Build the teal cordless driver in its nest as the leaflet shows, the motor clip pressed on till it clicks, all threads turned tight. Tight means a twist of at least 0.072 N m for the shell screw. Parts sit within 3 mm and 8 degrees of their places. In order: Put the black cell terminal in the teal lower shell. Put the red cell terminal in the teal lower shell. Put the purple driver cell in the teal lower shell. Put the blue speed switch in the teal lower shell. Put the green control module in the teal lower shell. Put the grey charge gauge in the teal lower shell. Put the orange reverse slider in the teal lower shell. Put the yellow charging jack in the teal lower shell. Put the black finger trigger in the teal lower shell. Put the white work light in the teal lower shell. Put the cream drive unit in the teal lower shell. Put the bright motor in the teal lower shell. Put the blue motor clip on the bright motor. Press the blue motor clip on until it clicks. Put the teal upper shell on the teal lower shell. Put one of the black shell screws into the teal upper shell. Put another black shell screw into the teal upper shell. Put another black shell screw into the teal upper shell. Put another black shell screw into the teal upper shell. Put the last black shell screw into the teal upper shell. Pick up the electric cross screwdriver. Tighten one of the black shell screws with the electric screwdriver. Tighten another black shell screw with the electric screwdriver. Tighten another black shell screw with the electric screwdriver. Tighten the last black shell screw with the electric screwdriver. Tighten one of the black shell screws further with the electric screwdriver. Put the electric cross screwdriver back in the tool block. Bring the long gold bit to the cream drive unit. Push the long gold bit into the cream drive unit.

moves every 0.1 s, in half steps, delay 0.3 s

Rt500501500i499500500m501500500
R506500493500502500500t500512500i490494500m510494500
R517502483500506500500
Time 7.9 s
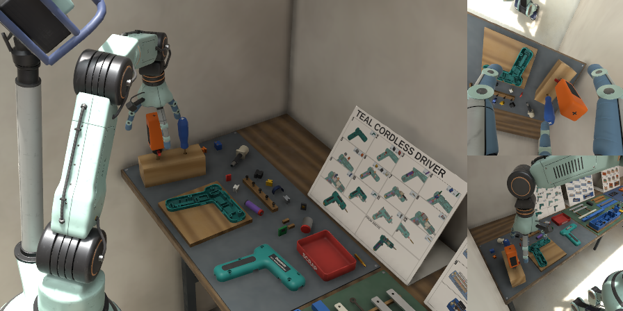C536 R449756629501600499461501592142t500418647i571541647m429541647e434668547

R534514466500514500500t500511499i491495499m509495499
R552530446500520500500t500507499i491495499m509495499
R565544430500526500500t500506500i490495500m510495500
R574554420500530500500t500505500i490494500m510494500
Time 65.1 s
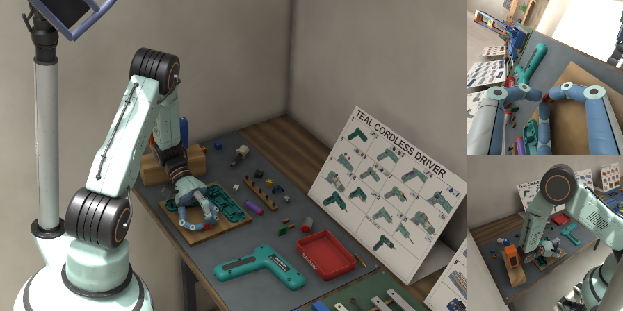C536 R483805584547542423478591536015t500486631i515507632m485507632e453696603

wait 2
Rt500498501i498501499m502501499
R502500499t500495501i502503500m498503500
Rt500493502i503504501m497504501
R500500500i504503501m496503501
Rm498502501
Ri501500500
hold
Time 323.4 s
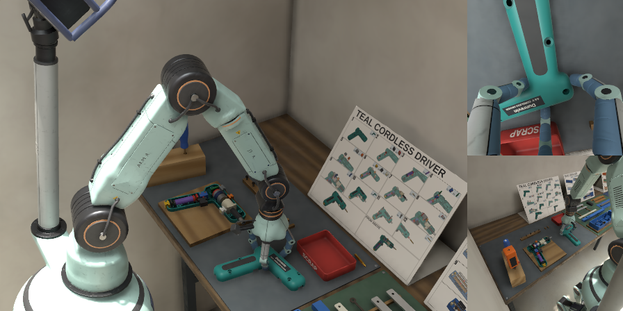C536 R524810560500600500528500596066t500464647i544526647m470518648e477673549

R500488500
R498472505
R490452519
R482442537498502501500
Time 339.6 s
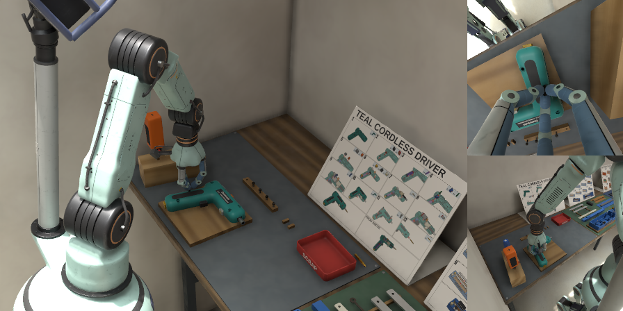C536 R469796619500600500539500592005t500490646i509504647m491505648e450666566

hold
Rt500497502i502504502m499500499
Rt500496503i503506503m498501499
Rt500496503i504507503m497501499
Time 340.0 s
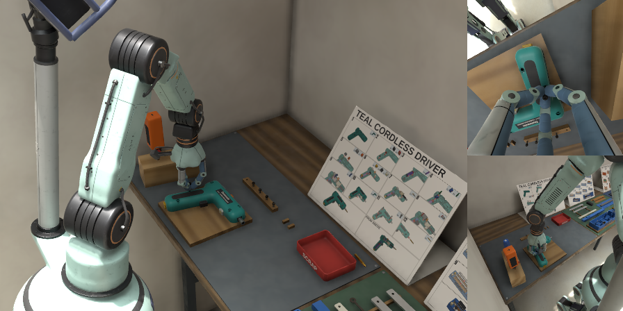C536 R469797618500600500539500592001t500492645i507503645m492505647e450666567

Rt500499501i502503501m498501500
Rt500501499i500498499m500500501
Rt500502499i498497499
Rt500502499i498497499m502499500
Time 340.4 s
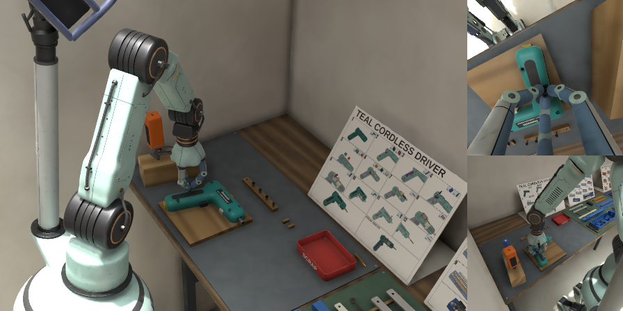C536 R469796619500600500539500592007t500488648i510508648m491505646e450666566

Rt500502499i497496499
R500496500t500503498i496495497m503499499
R500492500t500504497i495494496m504499499
R500486500t500505497i495494496m505498498
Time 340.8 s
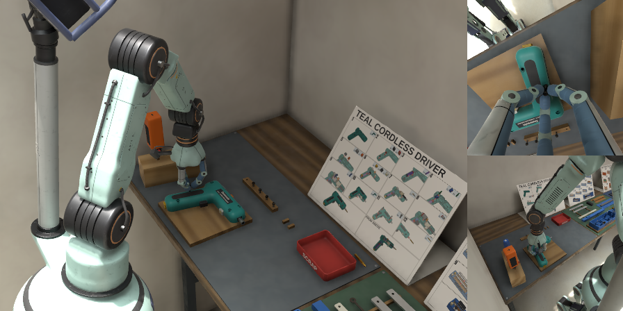C536 R469796619500600500539500592007t500489647i510507648m490506647e450666566

R502484499t500506497i494495496
R504484500t500506498i493496496m506496497
R504486500
R504490500t500496502i502505502m499500500
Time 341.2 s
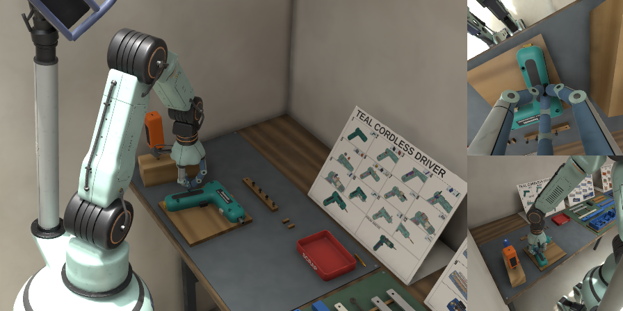C536 R469795619500600500539500592005t500490646i510504647m491506647e449665565

R502496499499500498500t500494503i503508503
Rt500492504i503509503m498499500
R500500500t500497502i501504502
Rt500502499i499498500m500499500
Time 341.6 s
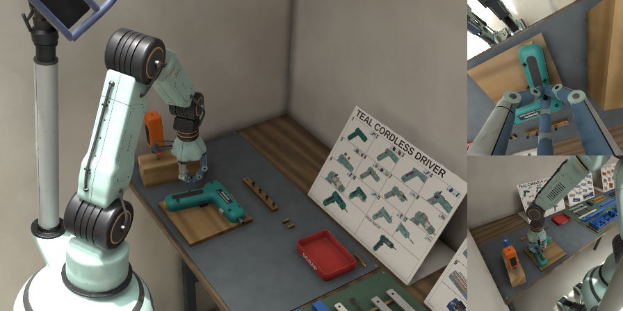C536 R470792619500600500539500592001t500492646i508503646m492505647e449664563

Rt500504498i499495499m501500500
Rm501501500
Rt500502499i499497499
hold
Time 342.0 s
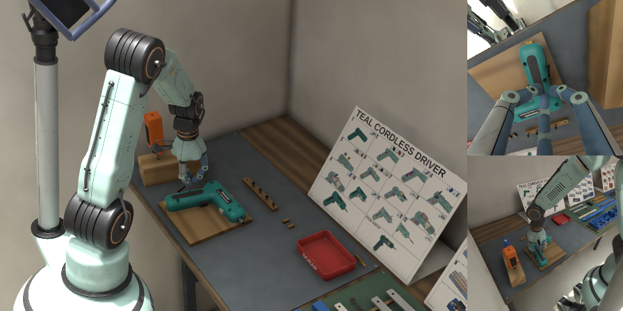C536 R470792619501600500539500592009t500487649i510510648m490504647e448664563

hold
hold
R496500501500492500500t500491500i508504500m492504500
R494498502500482500500t500486500i512507500m488507500
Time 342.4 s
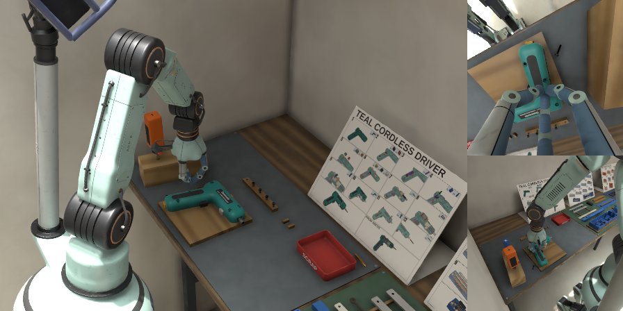C536 R470792619501600500539500592004t500490647i509505647m491505647e448664563

R489496504500470500500
R483496506500458500500i507504500
R481496507500448500500
R479494508500440500500
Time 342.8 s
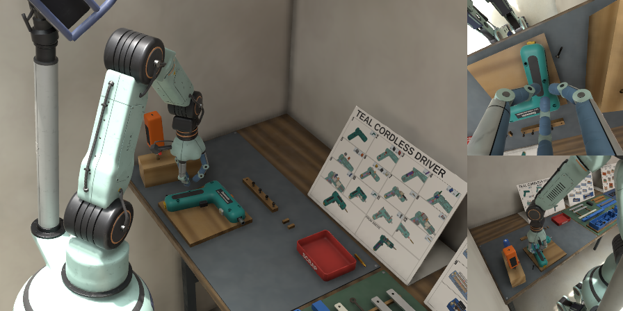C536 R469791619501600500530500595022t500480647i516509647m484509647e448664563

R477496507500438500500
R479498506500438500500
R479498508500438500500
R481500507500440500500
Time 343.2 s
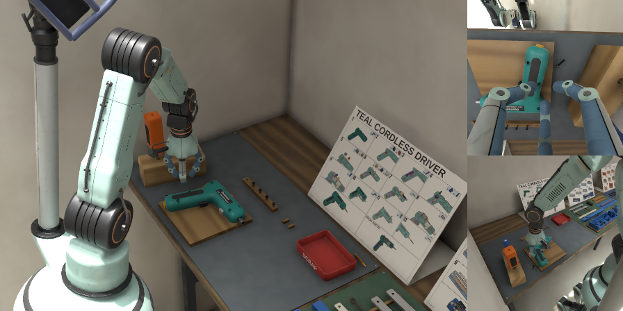C536 R465790621501600500490500599031t500476647i520512647m480512647e447664563

R483504506499438498500
R483504506499438498500
R483504506499440498500
R483504506497444499500
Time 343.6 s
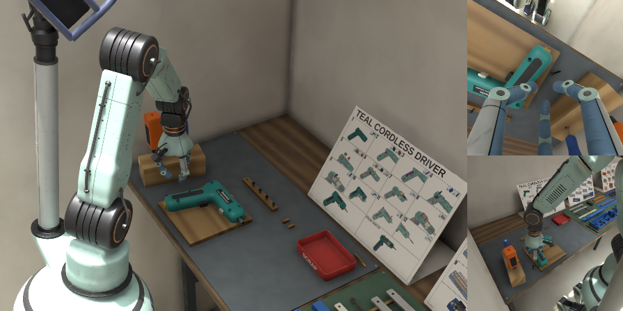C536 R461790622501600500446500584032t500476647i521512647m479512647e445664564

R485504506497450499500
R489502504499458498500
R492502501499472498500
R496500500500482500500
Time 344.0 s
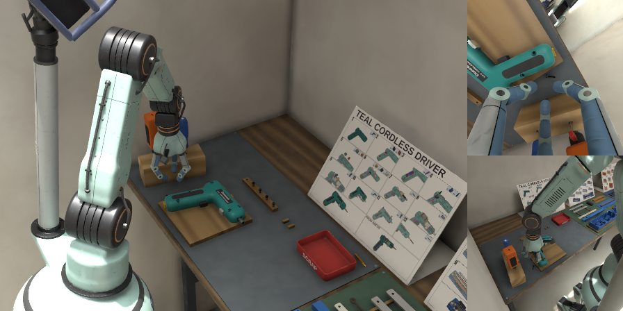C536 R457791623502600499415502552032t500476647i521512647m479512647e445664565

R498500501500492500500
hold
hold
hold
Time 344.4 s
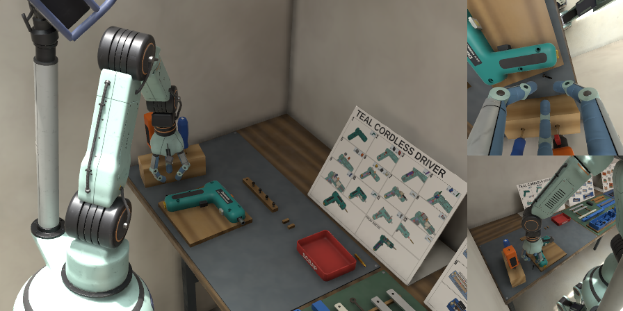C536 R456791624503600499406503534032t500476647i521512647m479512647e444664566

Rt500515499i499500500m501499500
Rt500523490
Rt500528482
Rt500526480
Rt500521480
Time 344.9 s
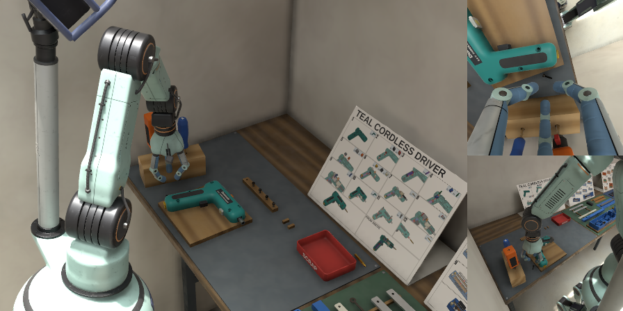C536 R455791624503600499406503534026t500483647i520512647m480512647e444664566

Rt500517484
Rt500514484
Rt500510484
Rt500506490
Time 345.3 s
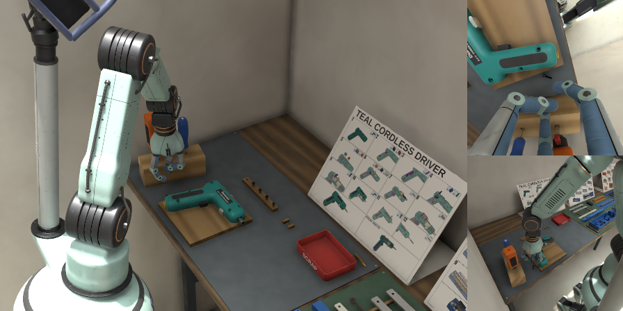C536 R455791624503600499406503534025t500516623i520512647m480511647e444664566

Rt500502494
Rt500500496
hold
Rt500499496i494496500m506497500
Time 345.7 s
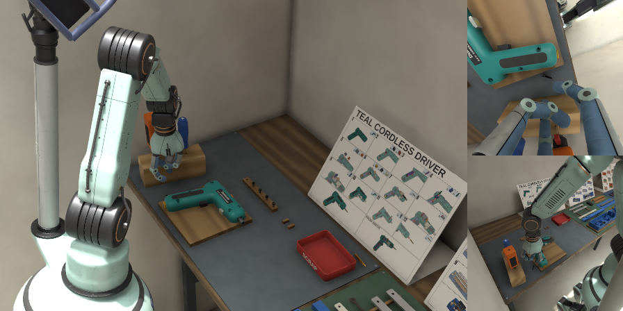C536 R455791624503600499406503534033t500528606i520512647m480511647e444664566

Rt500500496
Rt500500497
hold
hold
Rt500500501
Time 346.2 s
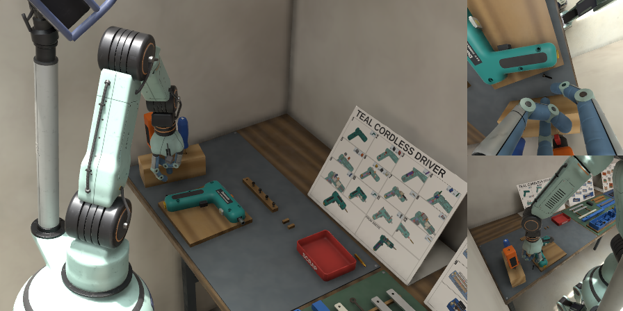C536 R455791624503600499406503534026t500528600i515509647m485509647e444664566

hold
Rt500500502
hold
Rt500500502
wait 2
R500508500
R500516500
R500528500
R500536500
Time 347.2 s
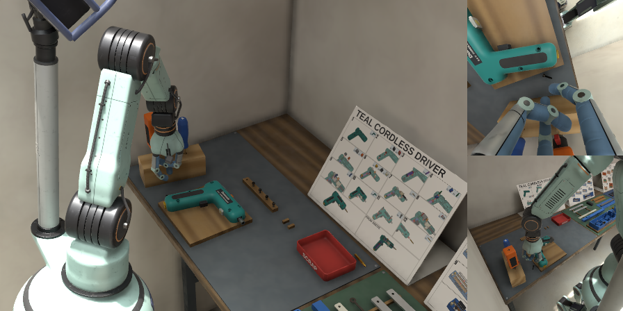C536 R455792624503600499406503534024t500528602i514508647m486508647e444664566

R500540500
R500536500
R500526500
R500516500
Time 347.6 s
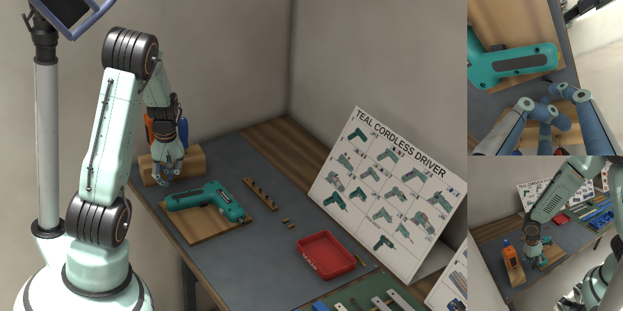C536 R455798624503600499406503534024t500528602i514508647m486508647e445666570

hold
R500502500
hold
hold
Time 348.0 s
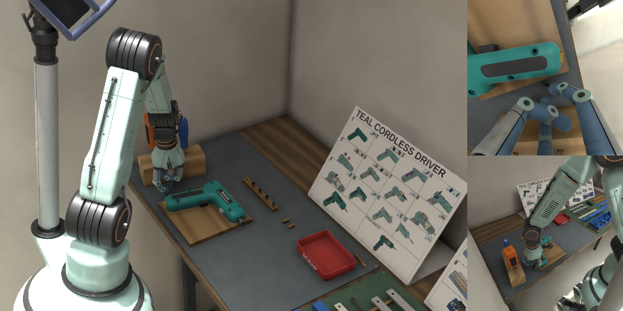C536 R455803624503600499406503534024t500528602i514508647m486508647e446669574

R500504500
R500508500
R500516500
R500522500
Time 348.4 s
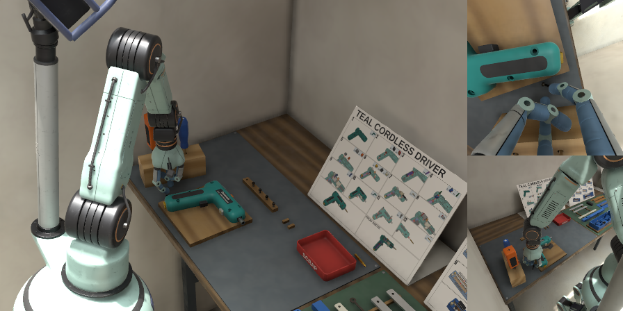C536 R455803624503600499406503534024t500528602i514508647m486508647e446669575

R500520500
R500514500
hold
R500502500
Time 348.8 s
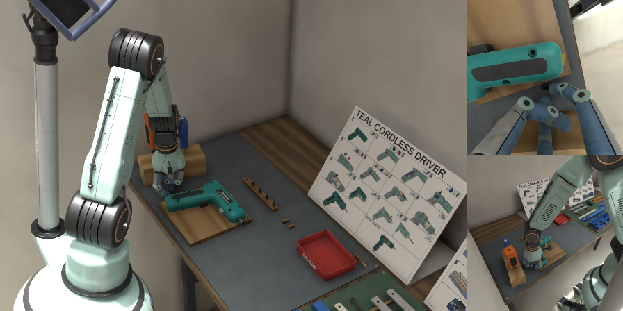C536 R455807624503600499406503534024t500528602i514508647m486508647e447671577

hold
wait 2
R501502502
R501504502
R500506500
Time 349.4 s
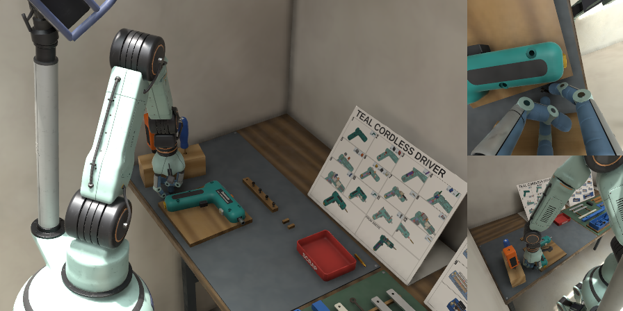C536 R455809624503600499406503534024t500528602i514508647m486508647e447672578

R500506500
R500506500
R500506500
R500500500
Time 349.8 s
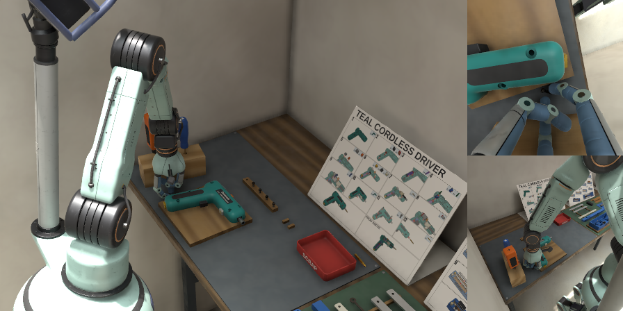C536 R456809624503600499406503534024t500528602i514508647m486508647e448672579

Ri499500500
hold
hold
hold
hold
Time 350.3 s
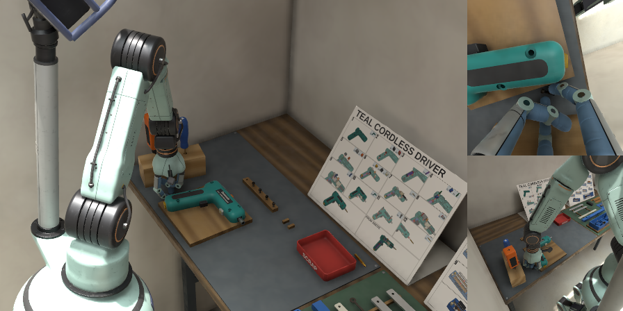C536 R456810624503600499406503534024t500528602i514508647m486508647e448672579

Ri501500500
hold
R499502498
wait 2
Rm501499500
Ri501501501
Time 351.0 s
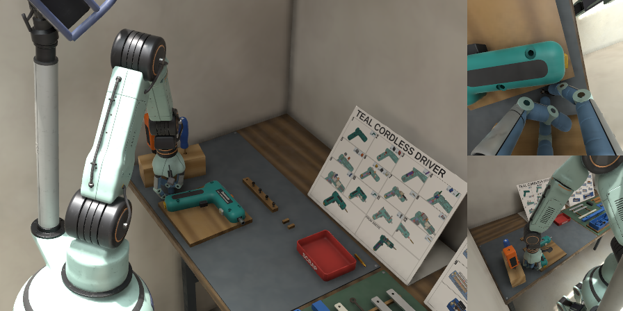C536 R455810624503600499406503534023t500528602i513507646m486508647e448672580

Ri493496500m508495500
Ri492496500
Ri493496500m506497500
Ri500500501m500500501
Ri505502502m495502502
Ri507502503m493503503
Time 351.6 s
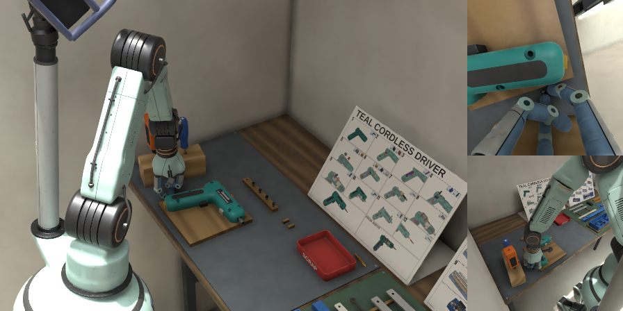C536 R455810624503600499406503534016t500528602i509505647m491505647e448672579

Rt500500499i508502504m492503504
hold
hold
hold
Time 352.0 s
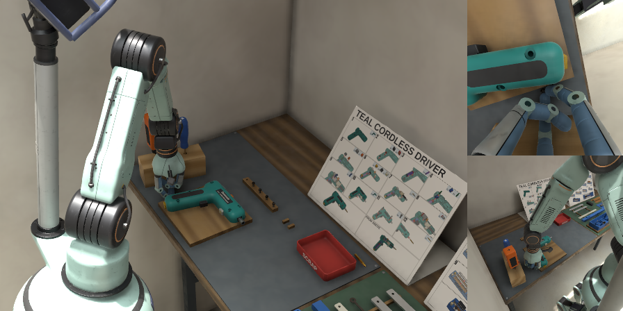C536 R455810624503600499406503534015t500528602i508505647m492504647e448672579

R501504502t500500501
R501502502
R500500500t500500498i505502502m495502502
R500496500i504502502m496502502
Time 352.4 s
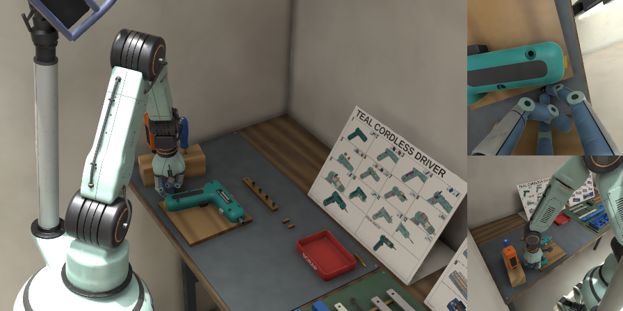C536 R455809624503600499406503534017t500528601i510505649m490505649e448672579

R500496500i502501501m499501501
R501496502i502500501m499500501
hold
R500498500t500500501
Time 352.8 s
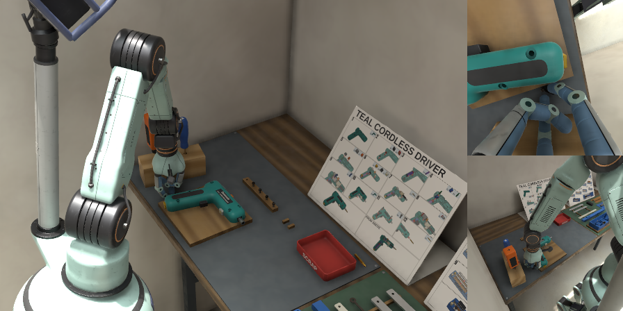C536 R456809624503600499406503534023t500528600i514506651m486507651e448672579

Rt500500502
hold
R500498500t500500502
R500492500
R500482500
R500466500
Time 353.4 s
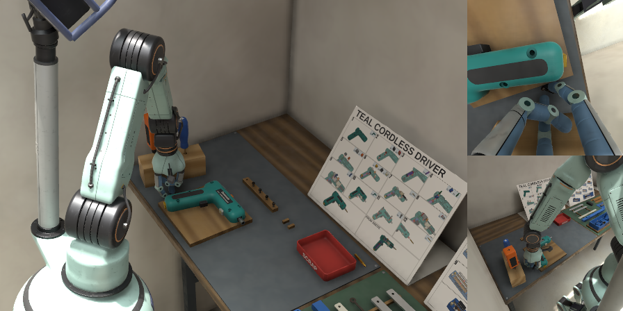C536 R456808624503600499406503534024t500528601i515506651m486506651e447672578

R499454498500502500500
R495444493501508502500
R492444490501512504500
R492452490501512504500
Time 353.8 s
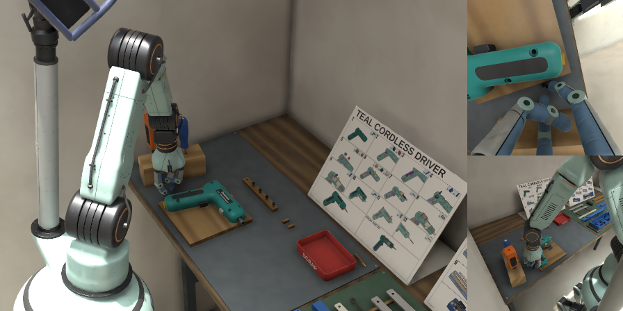C536 R456804624503600499406503534024t500528602i515506651m486506651e447669575

R493464492500512504500
R495476493499510503500
R497486497
R499494498500502500500
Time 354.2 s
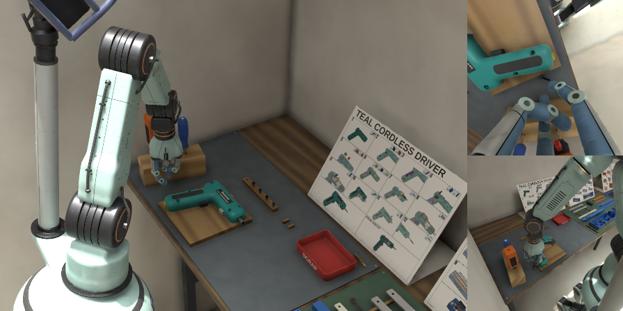C536 R454793622501600500409501541024t500528603i515506651m486506651e444664565

R500498500
hold
hold
Rt500494514i506506500m493506500
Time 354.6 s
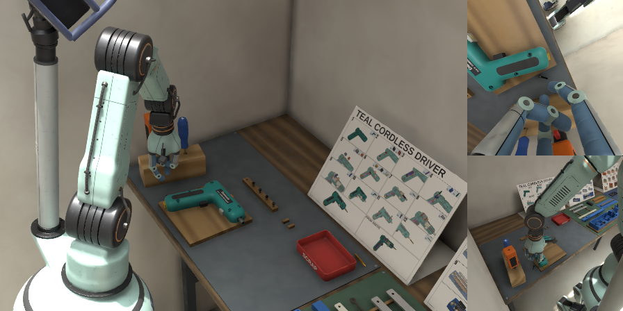C536 R453789621500600500411500545024t500528603i515506651m486506651e443663562

Rt500484527
Rt500483526i507506499m493506499
Rt500482519i507505499m493505499
Rt500481513i507505498m493504498
Rt500481511i504503498m496502498
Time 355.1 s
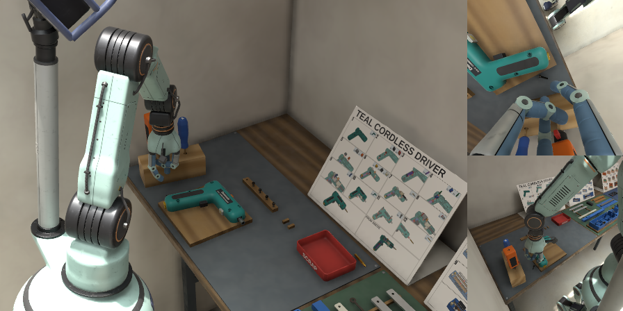C536 R453789621500600500411500545027t500522616i518509651m482510651e443663562

Rt500483507i500500497m500500497
Rt500488502i498499498m502499498
Rt500488501i498499498m502499498
Rt500489500
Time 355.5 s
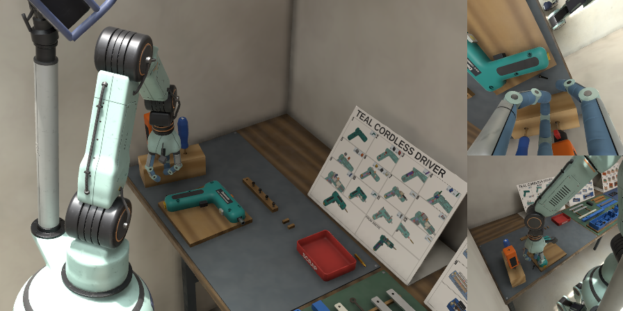C536 R453789621500600500411500545024t500499638i525515649m475515649e443663562

Rt500492502
Rt500493504
Rt500494505
Rt500495503
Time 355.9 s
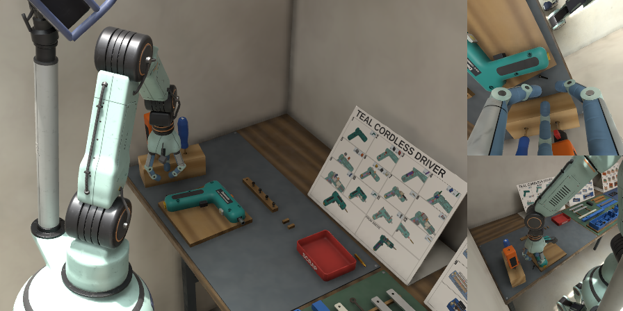C536 R453789621500600500411500545031t500483641i523513647m477513647e443663562

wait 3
R497494497t500495500i505503500m495503500
R491488493501502497500t500483500i515509500m485509500
R475486484502504495500t500472500i524514500m475514500
R458490473503506492500t500473500i524513500m476514500
R446498465504510488500i516509500
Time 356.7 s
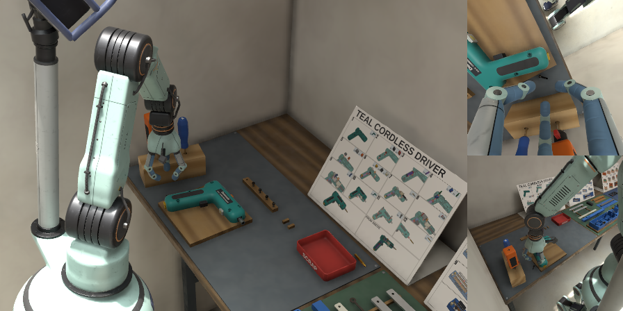C536 R453788621500600500411500545039t500473646i524514646m476514647e443662561

R438502466505512485500
R440504484506512487500
R461504498503508492500
hold
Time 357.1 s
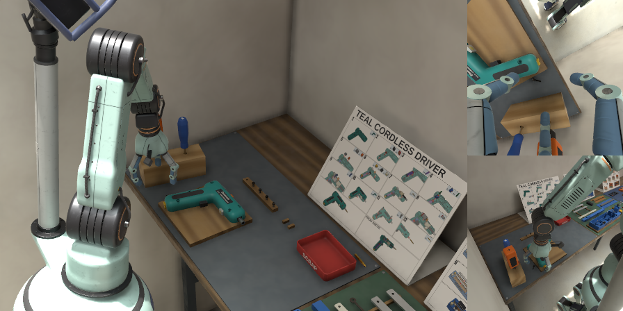C536 R445786616507600502414505550097t500443647i548528647m451528647e439660555

hold
hold
hold
hold
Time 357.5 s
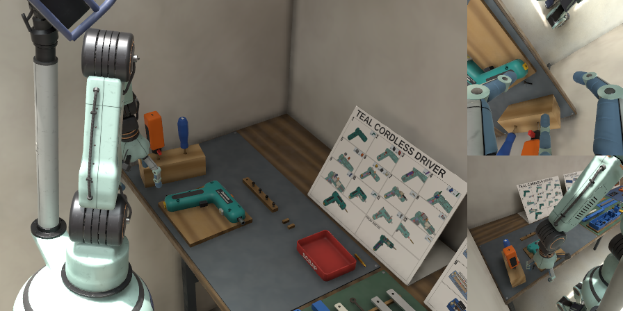C536 R437787614514599505417509555102t500441646i551529647m449530647e436659554

B500500501
R504500500500502500500 B500500503
R506500500 B500500506
R508500499500504500500 B500500508
R511500500500504500500 B500500510
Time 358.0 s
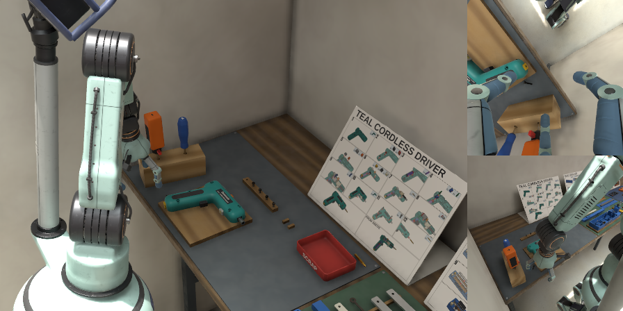C536 R437787614514599505417509555102t500441646i551529647m449530647e437659554

R515500499500504500500 B500500512
R516500498500506500500 B500500514
R516500498500508500500 B500500516
R519500499502508499500 B500500518
